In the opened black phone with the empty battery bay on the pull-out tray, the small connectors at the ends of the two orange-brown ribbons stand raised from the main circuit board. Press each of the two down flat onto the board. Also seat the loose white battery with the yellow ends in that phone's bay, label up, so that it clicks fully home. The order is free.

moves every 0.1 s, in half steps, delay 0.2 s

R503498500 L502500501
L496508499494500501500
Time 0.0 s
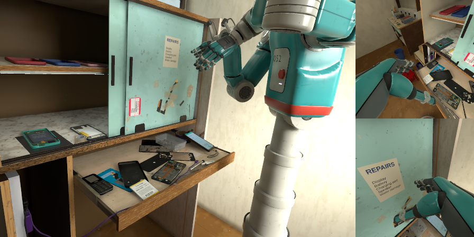C516 R517495471415548519521500598063t510492581i514569582m503570583r492570580l481569568e564525456 L521504405465580548571489570064t510508581i514431582m503430583r492430580l481431568e547476350

L485522497486498499500
R503500502 L472538497477494498500
L462554495468494497500
L457560494464494496500
L455562494462492497500
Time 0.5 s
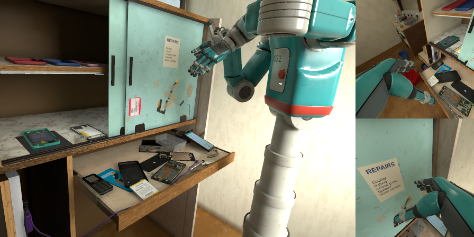C516 R517495471415549519521500598063t510492581i514569582m503570583r492570580l481569568e564525456 L516510404465586537569497572064t510508581i514431582m503430583r492430580l481431568e545478352

L455562494464492499500
L456562493464494499500e484518550
L456562493462494497500e485520558
L454562492462492497500e490526562
L454562492465492497500
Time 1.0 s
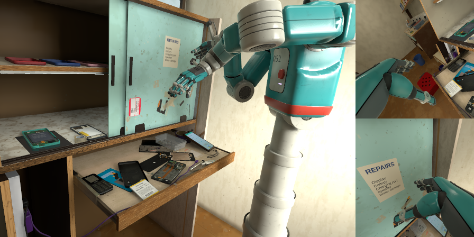C516 R517495471415549519521500598063t510492581i514569582m503570583r492570580l481569568e564525456 L503528401466594503565521573064t510508581i514431582m503430583r492430580l481431568e541484364

L456562493465492497500
L463552493470494498500
L472538494476496500500
L485522494486496499500
L496508495494498501500
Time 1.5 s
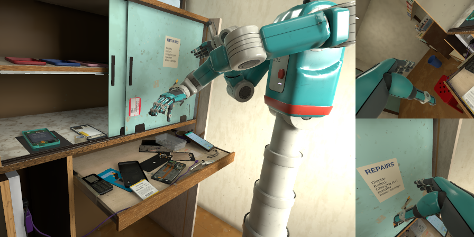C516 R517495472415549519521500598063t510492581i514569582m503570583r492570580l481569568e564525456 L491543399470591472561541567064t510508581i514431582m503430583r492430580l481431568e540493381

L501500496
R502498497
hold
Lm500501500
Li499500500m500513499r500507501l500501501
Lt500500499i497500499m500529490r500528496l501516505
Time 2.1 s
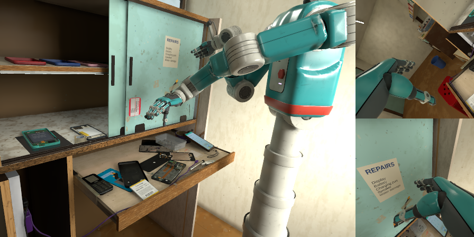C516 R517495471415549519521500598063t510492581i514569582m503570583r492570580l481569568e564525456 L489546398470590467561544566064t510508581i514431582m503430583r492430580l481431568e542496387

Li496500498m501537475r501542478l504536497
Lt500500498i497500498m501528471r502535465l505541479
Lm501513478r501516471l503527470
Lr500503485l501508475
Lm500501496r500500496l500500489
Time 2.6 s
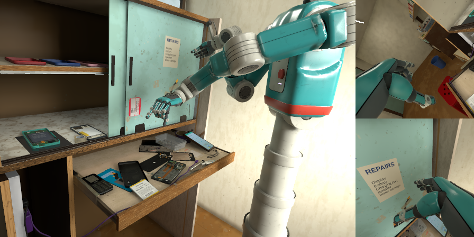C516 R517495471415549519521500598063t510492581i514569582m503570583r492570580l481569568e564525456 L489546398470590468561544566047t510507580i510432582m504470557r493473554l486472559e542496387

Lm500500497
R503502500 L504502498r500500498l501500499e503512500
R503512500e497514500 L504512498e506532495
R501526498e496526499 L504524498l500500499e507550493
R502538497e498538499 L504538498r500500499l500500499e509562494
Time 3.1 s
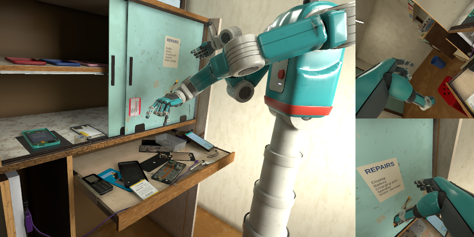C516 R517495472415549519521500598063t510492581i514569582m503570583r492570580l481569568e564526456 L490546398470590468561544566047t510507579i510431580m504471549r493474546l486475541e542497386

R502548497e504546501 L504548498e510568500
R503550500e506546499 L503550500l500500499e510566503
R503548500e503546500 L503546500r500500499e508562503
R501544498e496542499 L504542498e506558499
R498542499e494542498 L502540497e504554498
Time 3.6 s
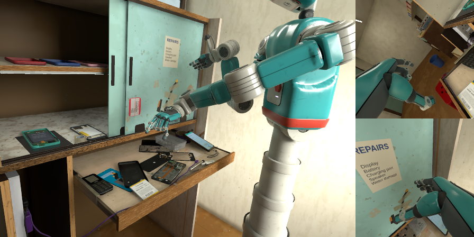C516 R517507471415549519521500598063t510492581i514569582m503570583r492570580l481569568e565536456 L490558398470590468561544566047t510507579i510431580m504471549r493474544l486474540e544513385

R498542499501500498500e494542498 L502540497e503554500
R500544497e494542498 L503540500e504554501
R501546498500500497500e497544500 L503540500e504556501
R500546500e496542499 L503540500e504554501
R500546500e497544500 L503540500e504554501
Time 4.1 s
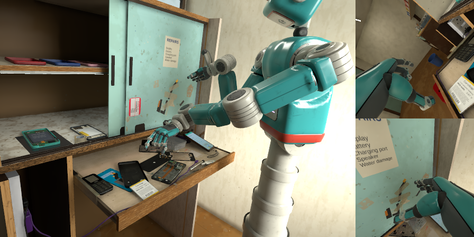C516 R516520471415549519521500598063t510492581i514569582m503570583r492570580l481569568e565548456 L490570398470590468561544566047t510507579i510431580m504471549r493474544l486475539e545528384

R500546497501500498500e496544499 L503540500e506556502
R500546497e494544498 L504538498e508558503
R501540498500500497500e490540497 L504532498e507558500
R501526498e484530498 L503522500e507550500
R501512498e488514499 L501508498e508530506
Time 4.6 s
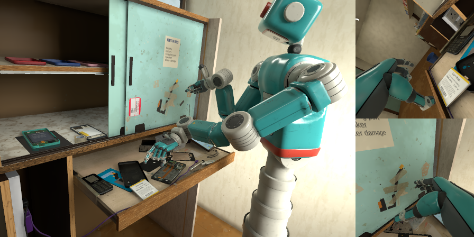C516 R515533471416551519521499598063t510492581i514569582m503570583r492570580l481569568e565560456 L490581398470590467561544566047t510507579i510431580m504471549r493474544l486475539e547544384

R503502500 Le505512506
hold
hold
hold
L501508496512502497500
L496516492525504496500
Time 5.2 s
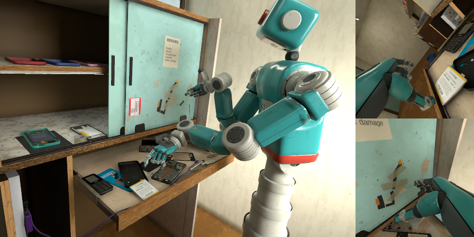C516 R515535471416552519521499598063t510492581i514569582m503570583r492570580l481569568e563564456 L490583398470590467561544566047t510507579i510431580m504471549r493474544l486475539e549551384

L492522487536504494500
L491526486542504493500
L489528487543504492500
L489530487543504492500
L490536490543504492500
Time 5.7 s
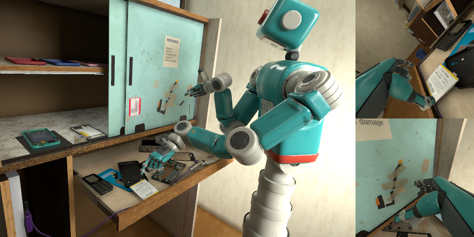C516 R515535471416552519521499598063t510492581i514569582m503570583r492570580l481569568e563564456 L488588397474596491564524573047t510507579i510431580m504471549r493474544l486475539e550553379

L489542492537504493500
L492538497525502496500
L496530502511502498500
L499520504
L500514503
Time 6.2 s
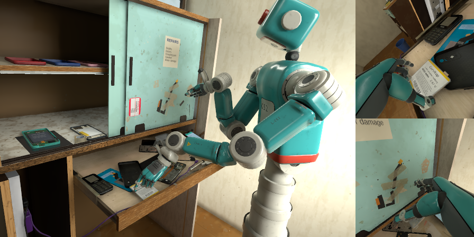C516 R515535471416552519521499598063t510492581i514569582m503570583r492570580l481569568e563564456 L484598396481595525567494574047t510507579i510431580m504471549r493474544l486475539e551554376

L502510501
L503506500
hold
hold
hold
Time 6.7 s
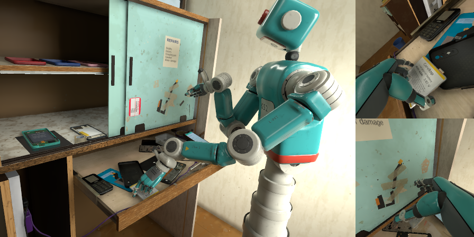C516 R515535471416552519521499598063t510492581i514569582m503570583r492570580l481569568e563564456 L484602396481595526568493573047t510507579i510431580m504471549r493474544l486475539e550553379

hold
hold
L506496499
hold
L506496499
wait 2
Lt500498499i500503498
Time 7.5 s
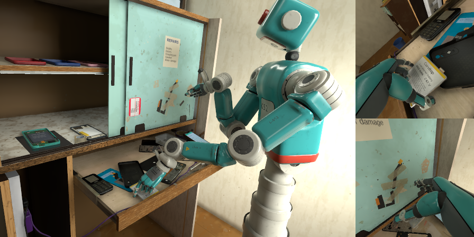C516 R515535471416552519521499598063t510492581i514569582m503570583r492570580l481569568e563564456 L484602396481595526568493573047t510507579i510431580m504471549r493474544l486475539e551553378

Lt500495497i500509493
Li500504496
Lt500496497i500500499
Lt500496502i500504503
Li501507503m500500498r500500498l501500498
Lt500496502i501509500
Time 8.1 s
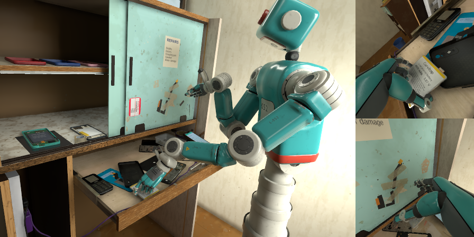C516 R515535471416552519521499598063t510492581i514569582m503570583r492570580l481569568e563564456 L484602396481595526568493573041t510503576i510434576m504471549r493474544l486475539e551553378

L503494500t500494500
L503490500i500506499m501500498r500500498l500500499
L504484498
L504478498m500500498l500499499
L504470501500502500500
